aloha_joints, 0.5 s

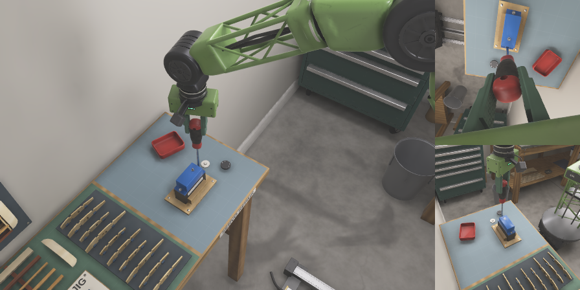R joints 4 36 89 0 56 -106, 906 -55 1089, 0 0 -100, 98 21 0, 31. Torso joints 641. Base. Camera 599 541 1886, 24 -57 -79, -93 -37 -1
[0.065, 0.626, 1.547, 0.002, 0.970, -1.853, 0.29, 0.641, 0.000, 0.000, 0.000]

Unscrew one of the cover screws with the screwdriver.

[0.063, 0.621, 1.558, -0.003, 0.952, -1.037, 0.00, 0.641, 0.000, 0.000, 0.000]
